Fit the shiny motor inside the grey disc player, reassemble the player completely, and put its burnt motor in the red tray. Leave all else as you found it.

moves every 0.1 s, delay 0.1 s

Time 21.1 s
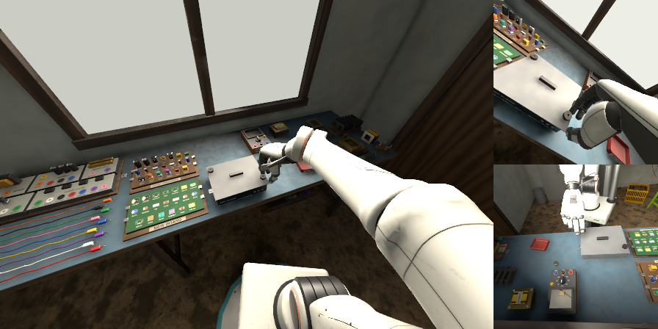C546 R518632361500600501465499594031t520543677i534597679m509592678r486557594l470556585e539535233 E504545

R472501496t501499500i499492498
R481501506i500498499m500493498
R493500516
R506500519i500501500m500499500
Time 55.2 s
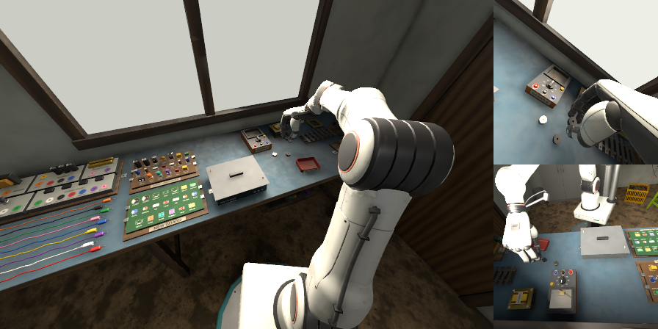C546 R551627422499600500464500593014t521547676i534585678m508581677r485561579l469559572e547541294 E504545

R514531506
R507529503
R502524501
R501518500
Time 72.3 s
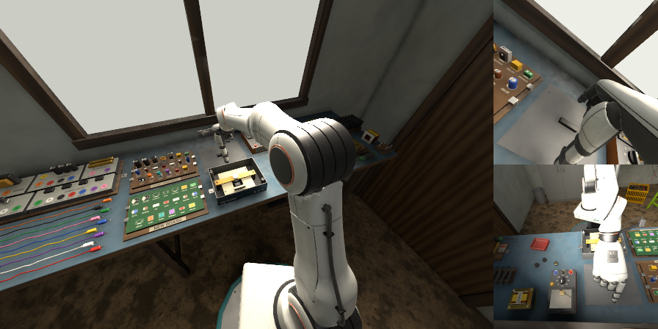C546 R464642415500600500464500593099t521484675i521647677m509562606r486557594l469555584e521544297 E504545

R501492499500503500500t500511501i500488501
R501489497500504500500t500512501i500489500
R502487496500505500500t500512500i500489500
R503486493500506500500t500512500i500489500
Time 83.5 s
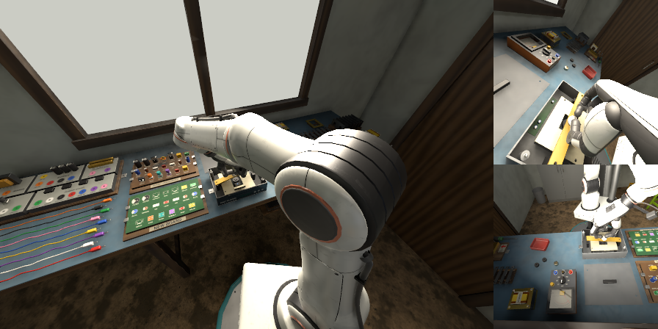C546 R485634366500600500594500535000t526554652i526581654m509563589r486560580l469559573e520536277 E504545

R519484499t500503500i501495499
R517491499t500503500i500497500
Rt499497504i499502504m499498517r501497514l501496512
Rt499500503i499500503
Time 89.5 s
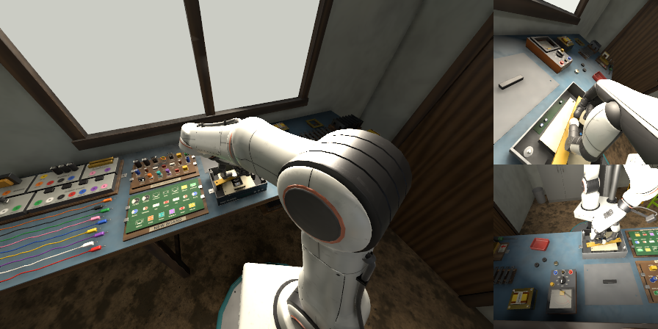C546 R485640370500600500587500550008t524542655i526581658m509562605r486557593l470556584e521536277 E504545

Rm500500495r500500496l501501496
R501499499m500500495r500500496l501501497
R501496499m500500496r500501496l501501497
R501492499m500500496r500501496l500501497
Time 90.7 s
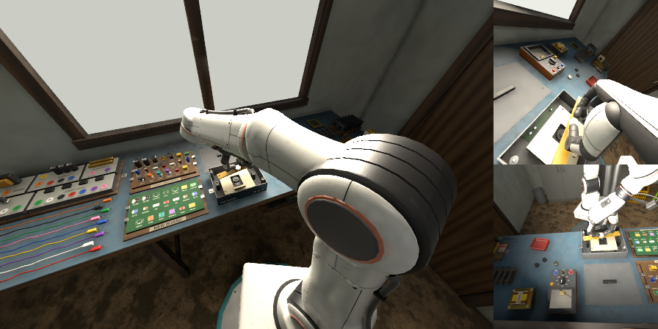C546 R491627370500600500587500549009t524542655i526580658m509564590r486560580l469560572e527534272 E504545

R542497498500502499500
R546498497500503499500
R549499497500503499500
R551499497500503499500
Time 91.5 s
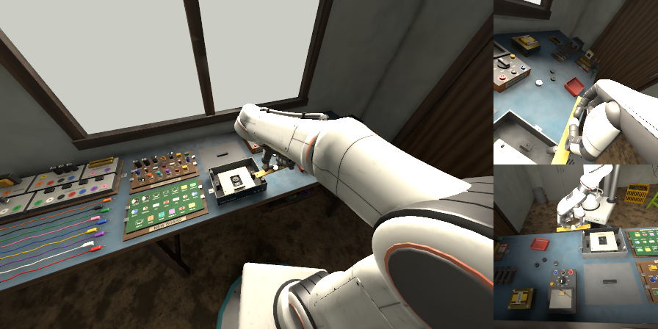C546 R531627368499600500591501542009t524542655i526580658m509564589r486560580l469560572e538532257 E504545

R535528498500503498500
R523532498501503498500
R513532499
R507528499501501499500
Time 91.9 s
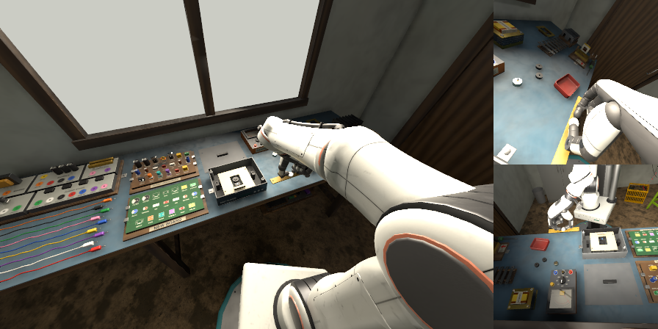C546 R546638367499600500593501538009t524542655i526580658m509564589r486560580l469560572e538532258 E504545

R503521500
R502517500500501499500
R501509500
hold
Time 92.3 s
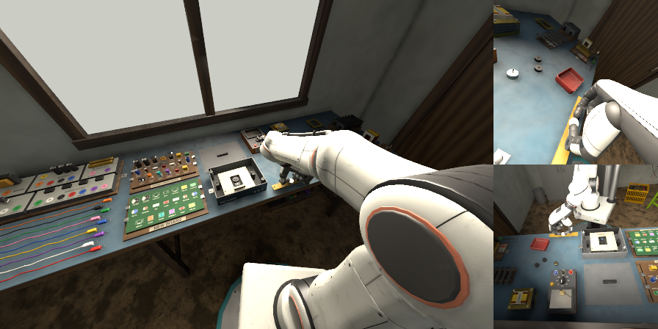C546 R548648367500600500593500537009t524542655i526580658m509564589r486560580l469560572e537532263 E504545

hold
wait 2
R500500500
R500501500
R500502500
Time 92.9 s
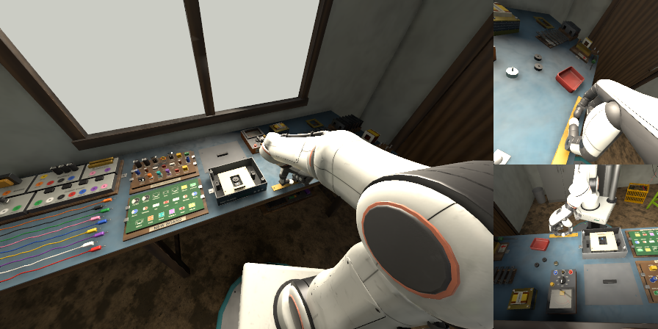C546 R548649367500600500593500536009t524542655i526580658m509564589r486560580l469560572e537533263 E504545

R500503499
R500502499
R500502500
R501502500
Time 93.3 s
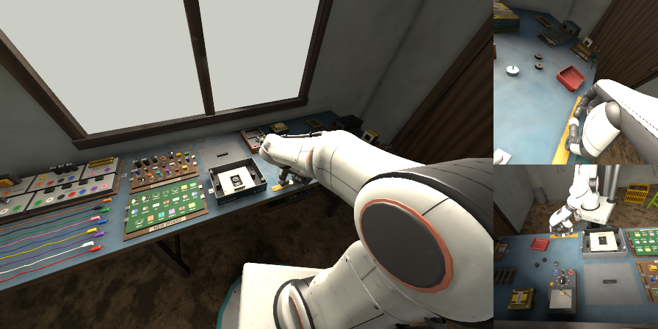C546 R548650367500600500593500536009t524542655i526581658m509564589r486560580l469560572e537533264 E504545

R500499499
hold
R501500500
R501500500
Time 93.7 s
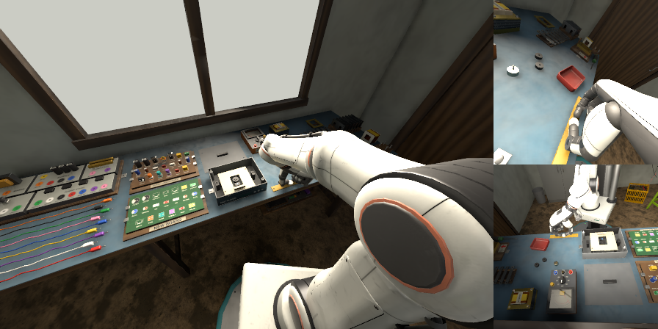C546 R548650367500600500593500536009t524542655i526581658m509564589r486560580l469560572e537533264 E504545

hold
hold
Rt501510496i501492495
R501499499t500504498i500496498
Rt500499500i500501500
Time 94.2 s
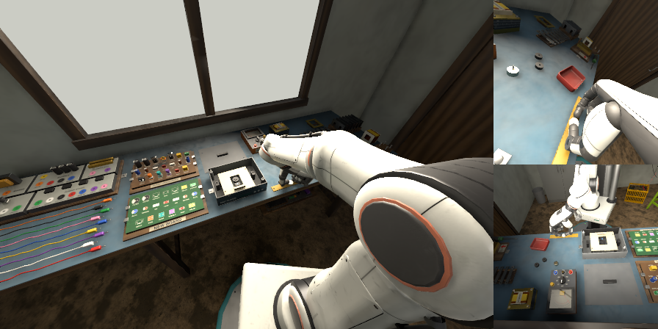C546 R548650367500600500593500536009t524542655i526581658m509564589r486560580l469560572e537533264 E504545

R500497500
R500490500t500498500i500502500
R499482499t500496500i499507500m500499504r500499502l500499502
R492473497500500501500t499492500i498513499m500498509r501496505l501497507
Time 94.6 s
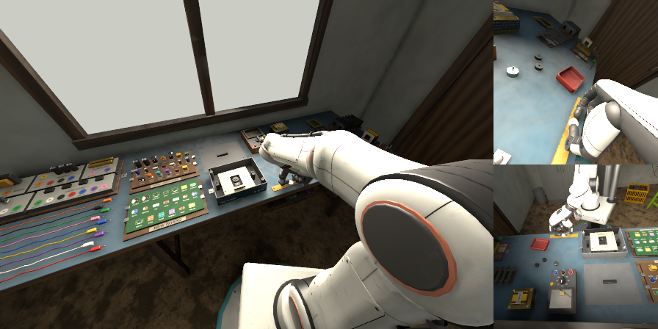C546 R548649367500600500593500536010t524541655i526582658m509564589r486560580l469560572e537533263 E504545

R483469495t498488504i498516499m500498511r500498508l500498505
R470472491t496488511i497516503m500500509l501498507
R458479487t495494508i498510504m500500506r500500503l500500504
R450488485t497499502m500500504r500500503
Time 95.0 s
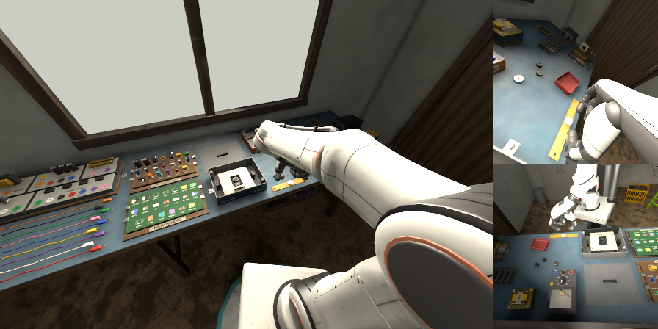C546 R541637365499600501593500536030t522529660i523599658m509562601r486557587l469557579e538532256 E504545

R448495485t501503495r500500503l501500502
R447499485t503502495r500500503
R448501484m500500501r500500503l501499502
R451501485r500500503
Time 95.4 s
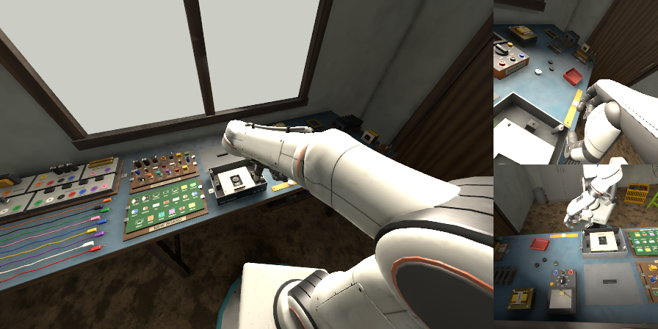C546 R519633359501600501593499536032t521529660i522604661m509562605r486557591l469557583e537532258 E504545

R455502486l500499501
R461502488l500499501
R468503490
R478505493
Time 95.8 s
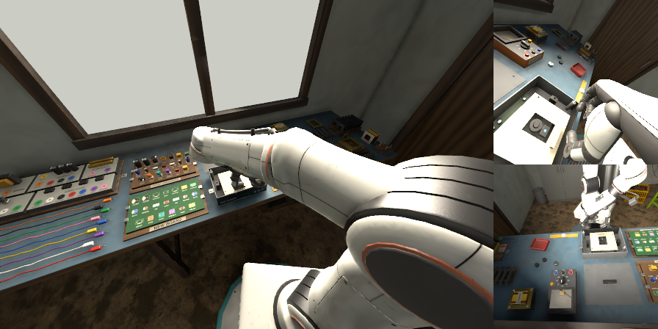C546 R499634353501600501593499536032t522529659i522604661m509562605r486557593l469556584e533533263 E504545

R487507496
R495504498
hold
hold
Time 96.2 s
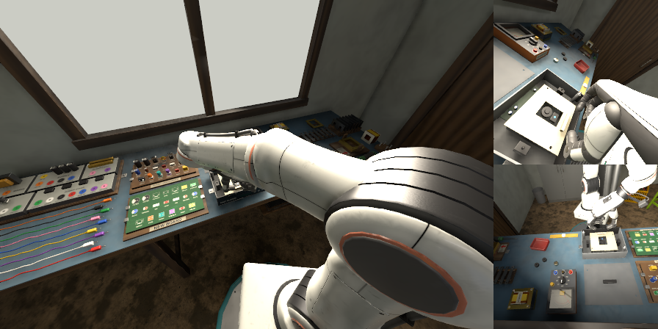C546 R492636351500600501593500536032t522529659i522604661m509562605r486557594l469555585e530533265 E504545

R501500500
hold
hold
hold
R501500501500501500500
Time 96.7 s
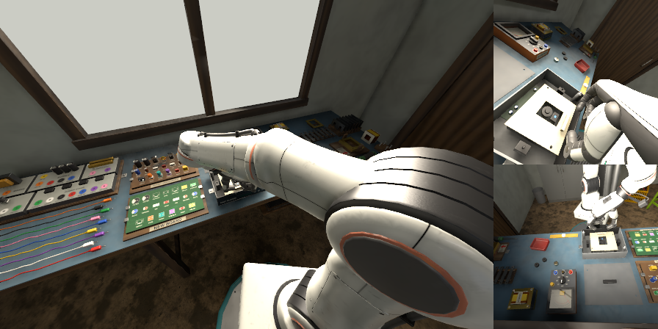C546 R492636351500600500593500536032t522529659i522604661m509562605r486557594l469555585e530533265 E504545

R500501502
R499502504
R499502504
R499503504500500499500
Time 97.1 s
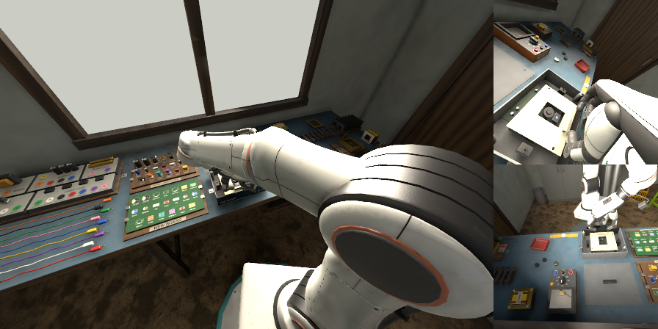C546 R491637352500600500593500536032t522529659i522604661m509562605r486557594l469555585e529533267 E504545

R499503503
R499503503501500499500
R500503503
R500504502
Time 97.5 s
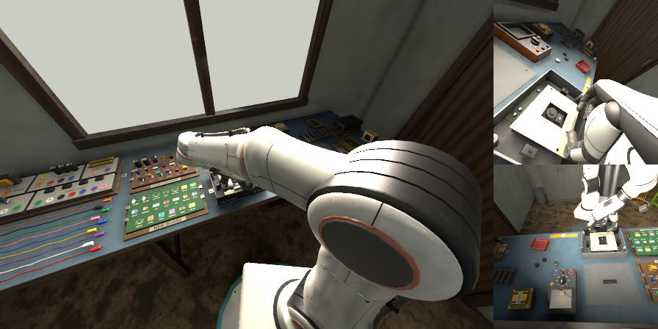C546 R491638354501600501594498535032t522529659i522604661m509562605r486557594l469555585e527534269 E504545

R501505500
R501505499
R501503499
R501502500
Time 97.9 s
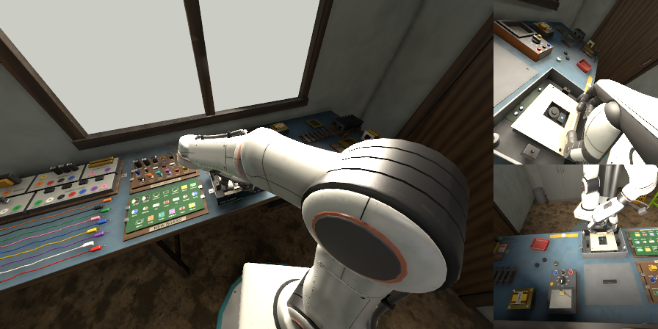C546 R491641354502600501593498535032t522529659i522604661m509562605r486557594l469555585e526534270 E504545

R501502500
R501502499
R501502499
R501502500
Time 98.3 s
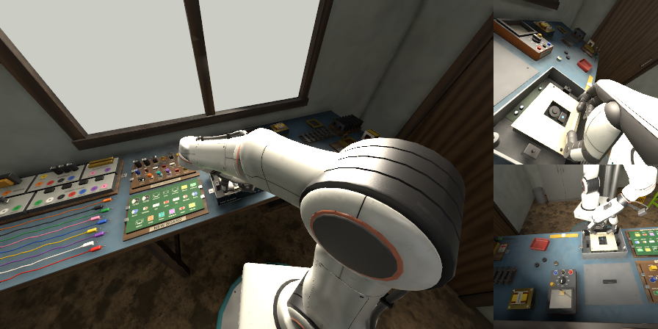C546 R491642354501600501593498535032t522529659i522604661m509562605r486557594l469555585e526534270 E504545

R501502500
R501499500
R501499499t500500501
hold
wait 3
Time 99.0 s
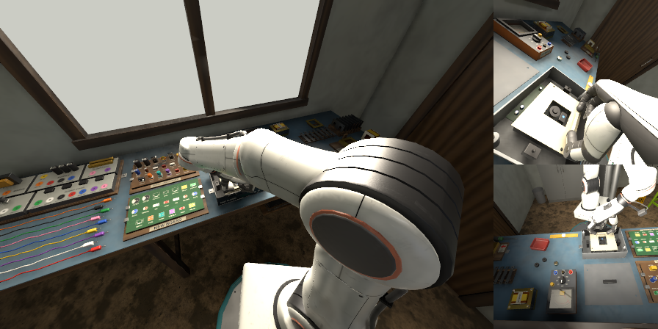C546 R491642354501600501593498535032t522530659i522604661m509562605r486557594l469555585e526534270 E504545

hold
R501502499
R501504499
hold
Ri500499500
Rt500499500
hold
Rt501502496i501497496
R501504499t501505496i501495496
R501504500t501505497i501495497
R502502500t500499502i500500499
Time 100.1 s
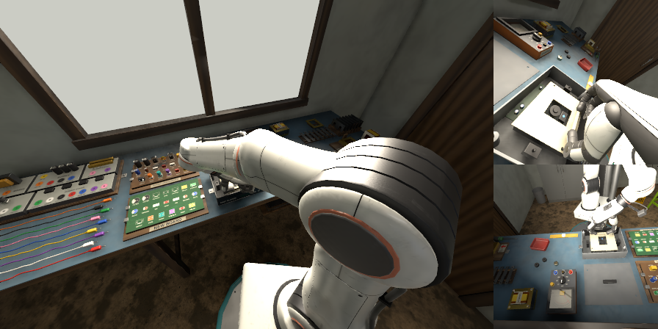C546 R491643354501600501594498535028t523531656i523601657m509562605r486557594l469555585e525534270 E504545

R502502500t501505501i501495499m500500498r500500498l501501499
Rt501513498i502488496m500499495r500500496l501501496
Rt502520496i503483494r500500496
Rm500500495r500500496l501501496
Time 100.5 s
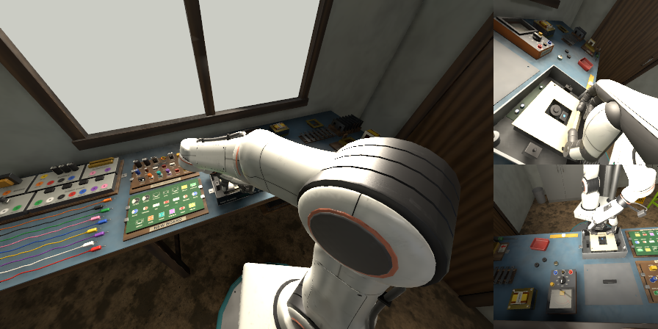C546 R490643354501600501594499535026t523533656i524599656m509561603r486557592l470556583e525534271 E504545

Rt502519493i503482493m500500495r500500496l501501497
Rr500501496l501501497
Rm500500496r500501496l500501497
Ri503483494m500500496r500501496l500501497
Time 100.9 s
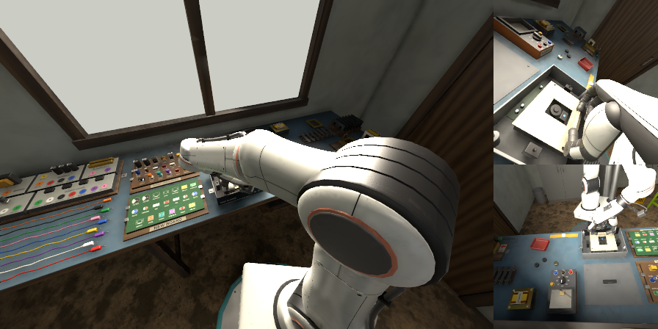C546 R491644354501600501594499535025t523534655i524598656m509561597r486557587l470557578e525534271 E504545

hold
R502501500501500500500m500501496r499501496l500501497
R502500500504500501500
R501500500506500503500
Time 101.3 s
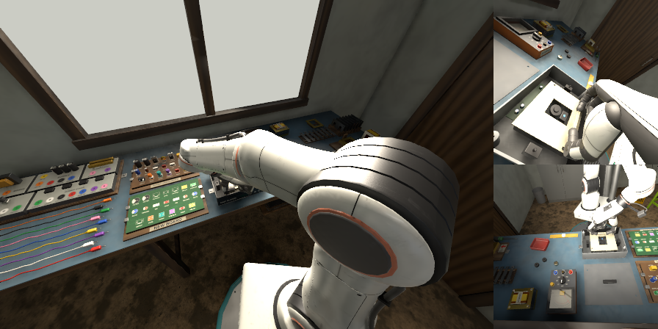C546 R491644354501600502594498535025t523534655i524598656m509561592r486558582l470558575e525534270 E504545

R501498500506500503500m500502498r500502498l500501499
R502495500505500502500
R501492501
R501490501
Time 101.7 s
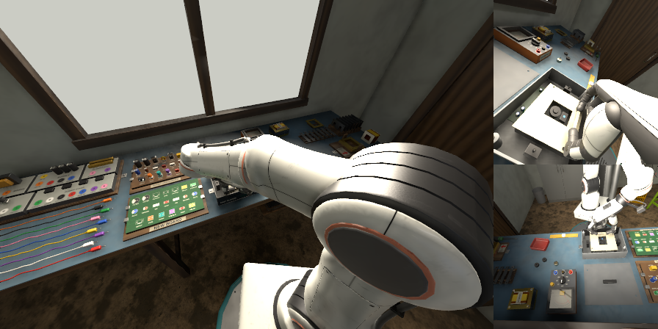C546 R490643354498599510594499535026t523534655i524598656m509564589r486560580l469560573e528533267 E504545

R501487501
R501485500499500499500
R501483500
R503482501
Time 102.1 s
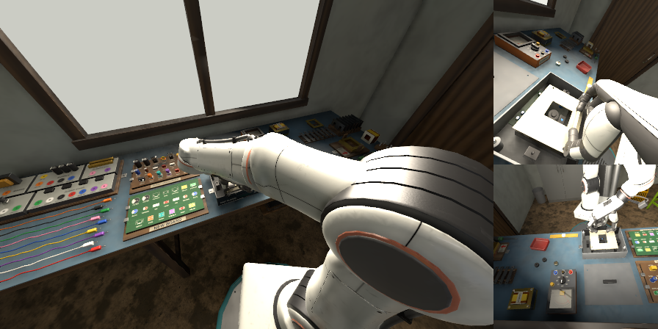C546 R490638355498599510594498535026t523534655i524599656m509564589r486560579l469560573e529533266 E504545

R513482505
R524483510
R535488514
R542493518
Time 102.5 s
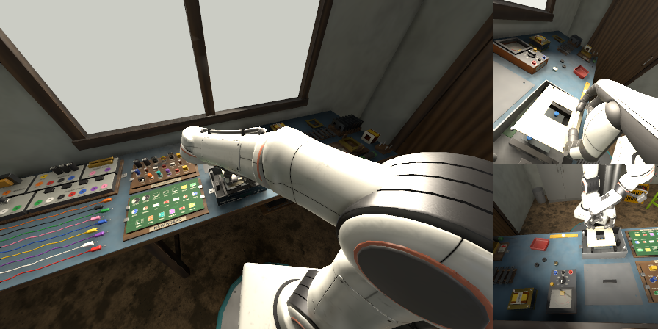C546 R496631357498600509594498535026t523534655i524599656m509564589r486560579l469560573e533533263 E504545

R545497519
R545499519500500499500
R545500519
R545502519
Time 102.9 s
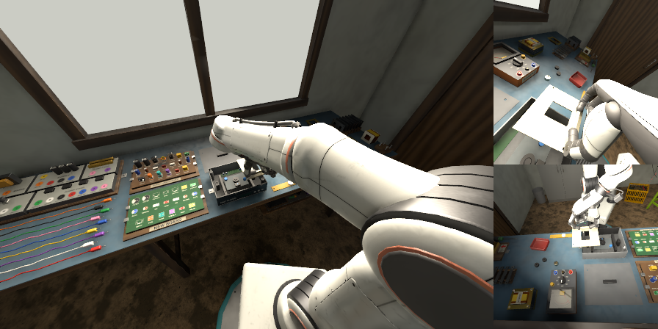C546 R514629365498600508594499535026t523534655i524599656m509564589r486560579l469560573e536532260 E504545

R545508518
R542515517t503518494r499501500
R533523514
R524528510
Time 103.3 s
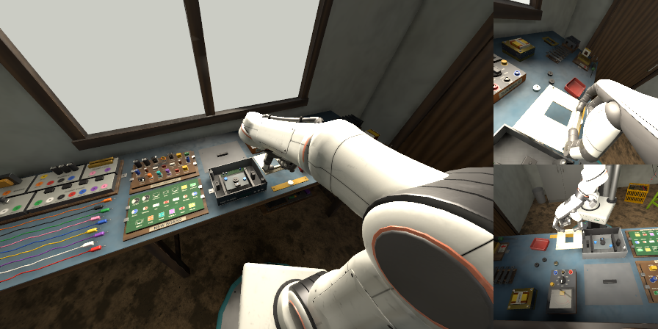C546 R533633373498600508593500536026t523534655i524599656m509564589r486560579l469560573e537532261 E504545

R515529506
R508527503
R503521501
R501515499
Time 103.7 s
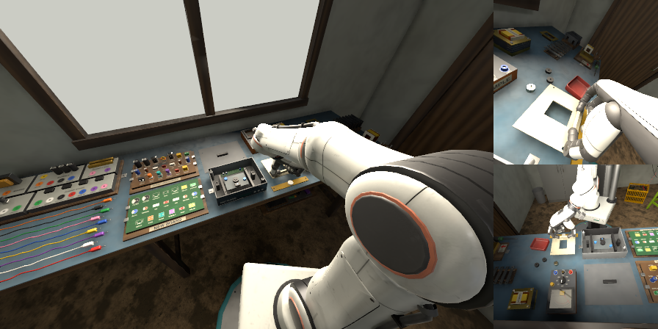C546 R541645377498600508594499535026t524534655i524598656m509564589r485561580l469560573e535533267 E504545

R501508499
hold
hold
hold
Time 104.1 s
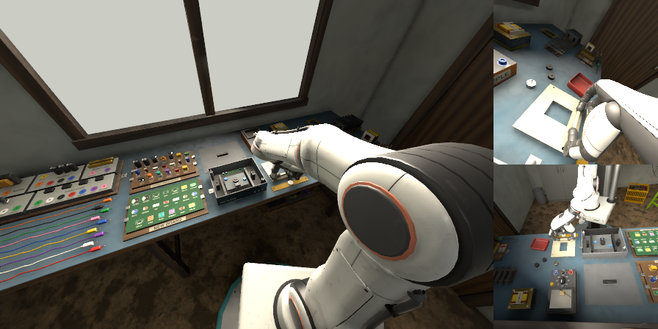C546 R541649377499600509594498535026t524534655i524598656m509564589r485561580l469560573e535533269 E504545

hold
R500500499501500501500
R500501499502500504500
R501502499502499504500
R501503499
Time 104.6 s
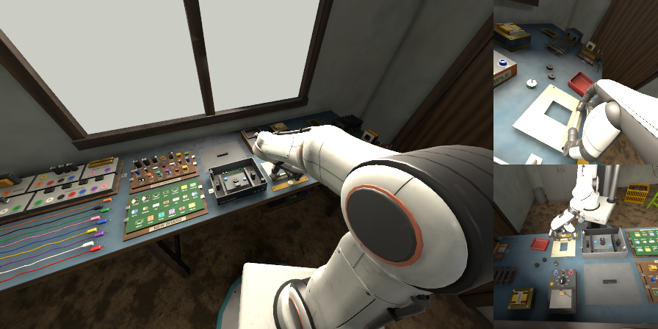C546 R541650377495599510594501535026t524534655i524599656m509564589r485561580l469560573e535533268 E504545

R500503499501500501500
R500503499
R501503499
R501503500
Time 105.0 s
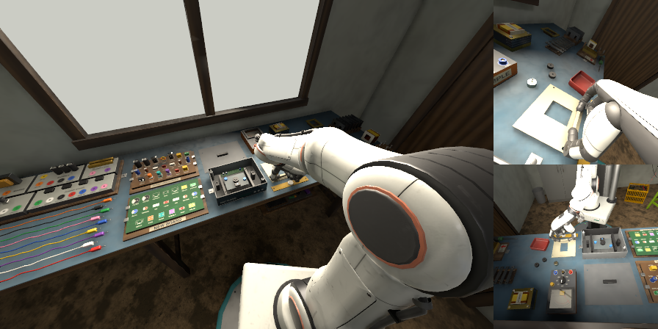C546 R541651377494599511593501536026t524534655i524598656m509564589r485561580l469560573e536533268 E504545

R501502500
R500502499
R500502499
R501499500
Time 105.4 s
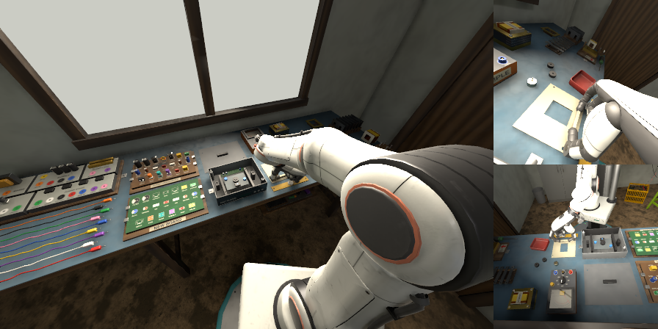C546 R541652377494599511593501536026t524534655i524598656m509564589r485561580l469560573e535533268 E504545

hold
hold
R500500499
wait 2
R500499499t502517495i502485495
Rt501508498i501493498
Rt500499500i500499500
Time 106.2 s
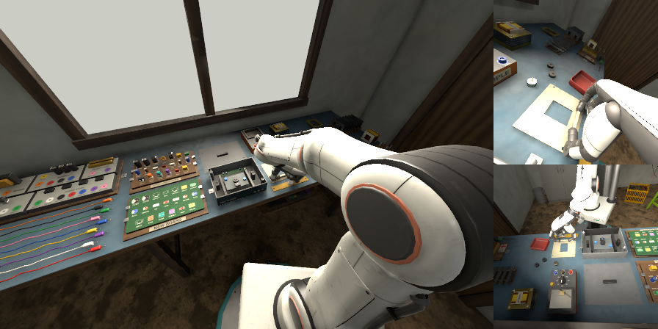C546 R541652377494599511593501536026t524534655i524598656m509564589r485561580l469560573e535533268 E504545

Ri500501500
Rt500499500i500501500
R501498500t500499501i500502501
R501491500t499497504i499503504
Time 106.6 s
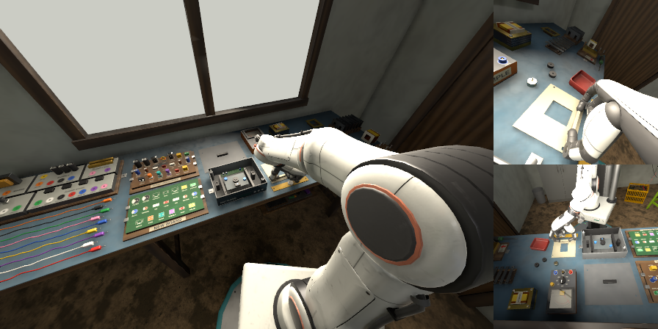C546 R541652377494599511593501536030t524531655i524600656m509564589r485561580l469560573e535533268 E504545

R500482499t498497504i499503505
R498472498500499500500i499502503m500499504r500499502l500499502
R493467498499498499500t500500501m500498509r500498506l501496504
R477470495498495499500m500497511r500498505l501498504
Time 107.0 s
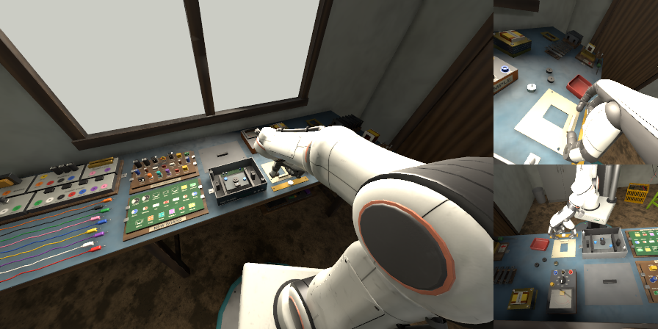C546 R540643376494599511593501537034t522528659i523604661m509563591r485560581l468559574e536533264 E504545

R461478492497492499500t500501500m500499510r500498509l501498507
R452486490497491498500m500500507l501499506
R449494489497490498500r500499507l501499505
R447498488496489498500m500501502r500500503
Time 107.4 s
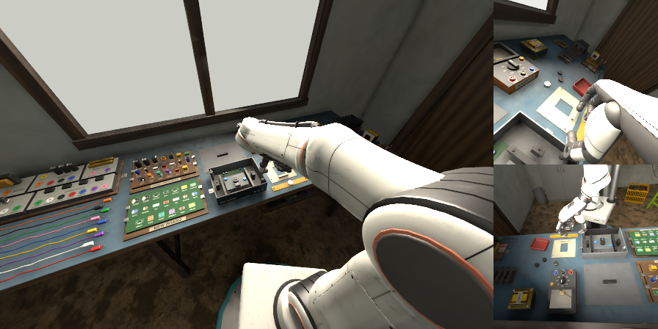C546 R523634373497600507588499547032t522529660i523604661m509561604r486557591l469556582e537532260 E504545

R448500488496489499500r500500502l501500502
R451502489496490500500m500500501
R455503490496491500500r500500501
R462503492498493500500
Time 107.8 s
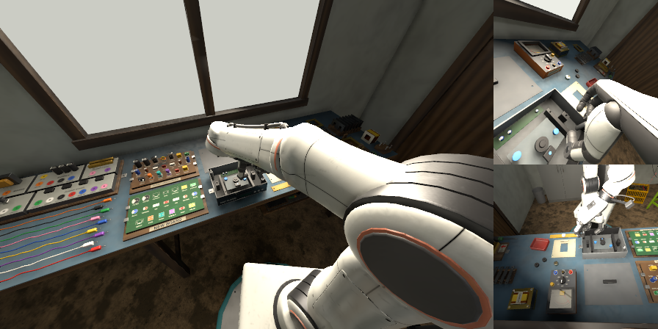C546 R501634368499600502580499560032t522529660i523604661m509562605r486557593l470556584e534533263 E504545

R470505493498495500500
R479507495498496501500
R487508497499497501500
R495505498
